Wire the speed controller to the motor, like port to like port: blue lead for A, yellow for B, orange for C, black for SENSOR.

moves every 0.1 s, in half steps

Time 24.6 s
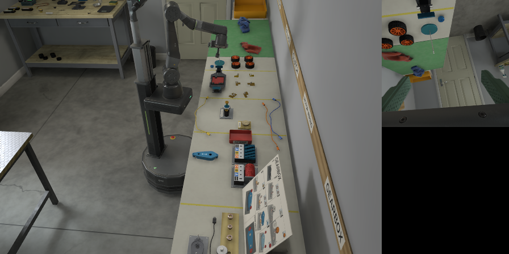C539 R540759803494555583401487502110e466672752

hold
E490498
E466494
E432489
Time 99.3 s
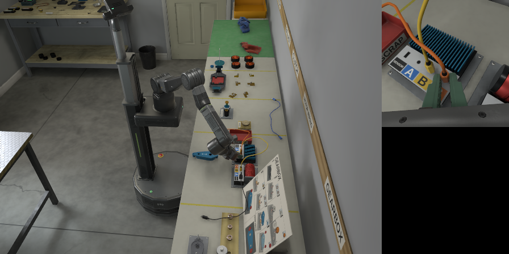C539 R559824581563569537550500414012e496716619

R499498504497500503510
R499498504499500502508
hold
hold
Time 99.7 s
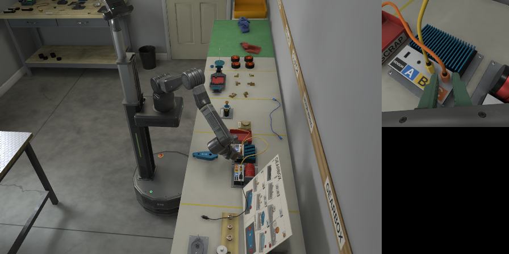C539 R559824581562570536550500414020e496715619

R497494500
R487480494
R473464488
R463450482
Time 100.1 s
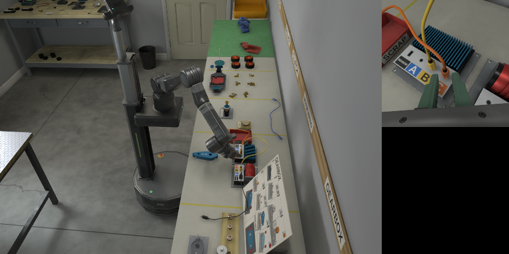C539 R556819579562570536550500414020e494713619

R460440479
R460422479
R462404483
R476392501500502506500
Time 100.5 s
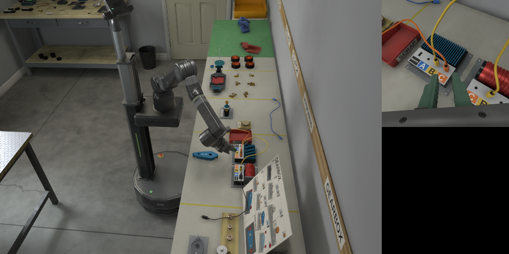C539 R548802575562570536550500413020e486703622

R489400522500506513520
R493448552497514531500
R489500572497522547500
R490524578496530554500
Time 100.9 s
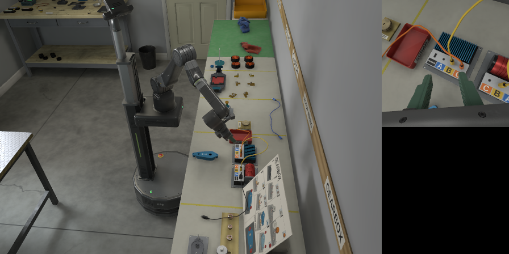C539 R546794586546584528537510408040e486690636

R488526571495536553500
R487524568493542549500
R488524571495546546500
R489520575501548543500
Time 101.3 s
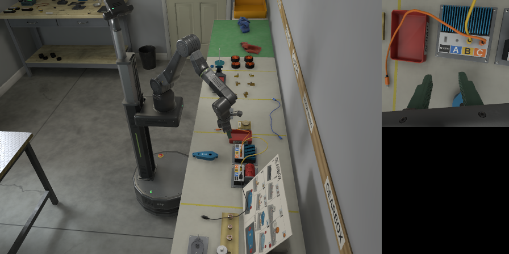C539 R544799601520597515502515401040e491683650

R488520576506548542500
R487518575512546544500
R486518572515542547500
R486514569516538550500
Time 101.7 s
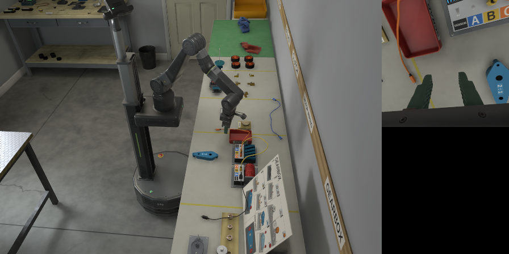C539 R541803616492597521465517408040e499684657

R485512568514534551500
R484510565512528552500
R487510562507522548500
R490510559505516538500
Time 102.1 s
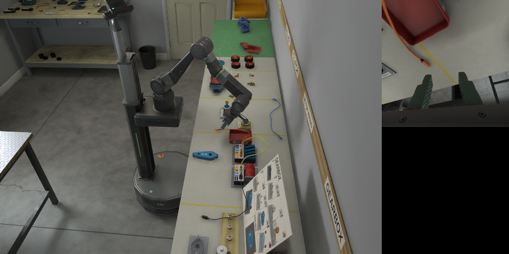C539 R539806629463588532444506418040e509691658

R489510556504512529500
R493508546502508520500
R496506536501504511500
R498502522
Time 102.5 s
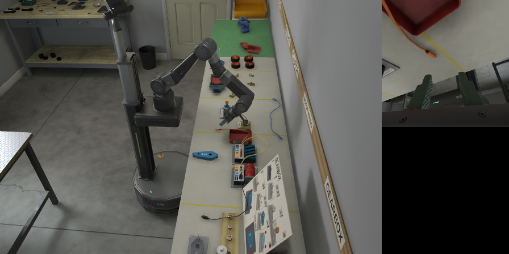C539 R538808638454582535439500421040e514695661

hold
hold
hold
hold
R495514512500488500490
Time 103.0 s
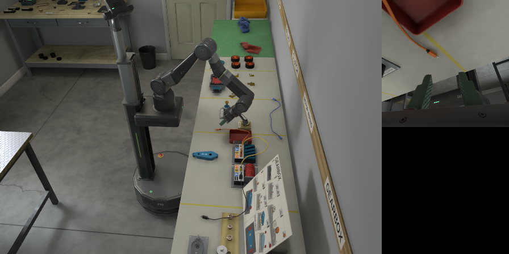C539 R538808638454582535440500420040e515695662

R491528524500474500500
R489540535500464500500
R488544539498458499500
R487548541498456499500
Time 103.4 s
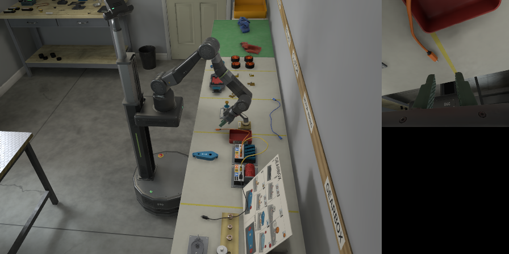C539 R536817646446582520464500407030e519697668

R488546539500456500500
R489548538500456500500
R489548535500460497500
R488548527500472497500
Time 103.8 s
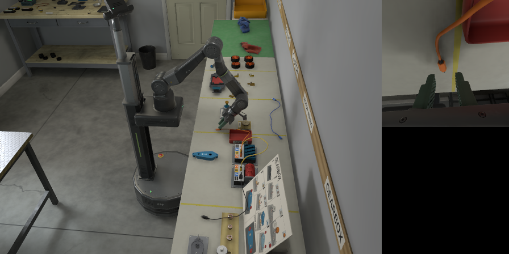C539 R533828653443582504494500400030e526700677

R487546515500484500500
R491538505
R493524502
R494512500
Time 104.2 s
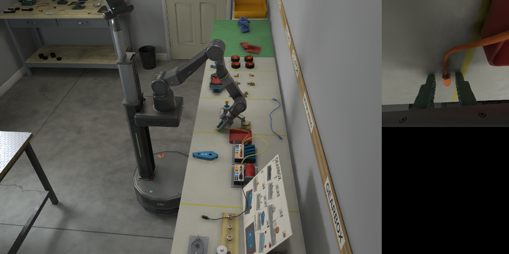C539 R532835654442582501498500400030e530705679

hold
hold
R497502500500500500470
hold
R497504500
